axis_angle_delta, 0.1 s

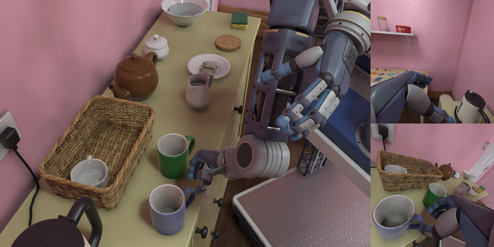R 678 16 106, 39 -5 -92, -20 -98 -4, 28, tips 13 19 104, 18 60 105, 4 60 105, -11 60 103. L 648 165 451, 74 -31 -59, -41 -91 -5, 81, tips 13 10 103, 18 -89 104, 3 -89 105, -11 -90 102. Camera 922 430 762, -33 -63 -70, -88 47 0

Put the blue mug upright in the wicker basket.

right position: 0.6 -0.1 -2.2; rotation: 0.45 -0.86 -0.24 0.1; gripper: 2.8; thumb: 0.0 0.1 0.0; index: 0.0 0.0 0.0; middle: 0.0 -0.1 0.0; ring: 0.0 0.0 0.0
left position: 0.0 0.0 0.0
